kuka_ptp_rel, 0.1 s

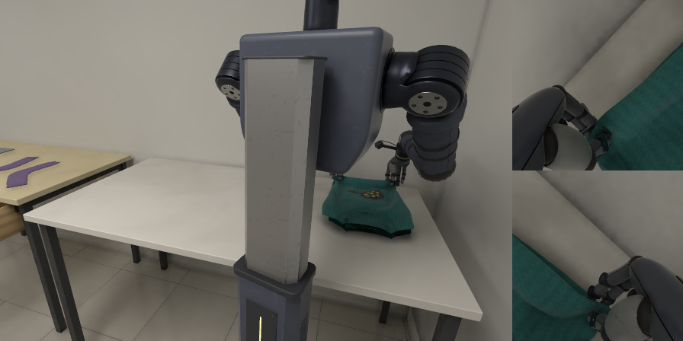R joints 44 9 -30 56 27 -65 -1, 670 -133 80, -14 -5 -99, 93 34 -15, 2, tips 13 41 123, 26 57 126, 4 60 127, -12 51 122, -28 52 110. L joints 49 16 -64 73 27 -71 56, 610 70 79, -16 -1 -99, -99 -6 16, 0, tips 21 -46 121, 15 -62 126, 3 -57 125, -13 -52 122, -27 -55 109. Torso joints 816. Base. Camera -588 -246 539, 80 50 -34, 54 -84 1

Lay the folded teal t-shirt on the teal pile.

R: PTP_REL {A1 1.08, A2 -0.69, A3 0.02, A4 -2.52, A5 0.35, A6 0.44, A7 -0.70}
R: GRIP(0.0)
L: PTP_REL {A1 0.32, A2 -0.54, A3 0.05, A4 -1.59, A5 0.66, A6 0.24, A7 -0.89}
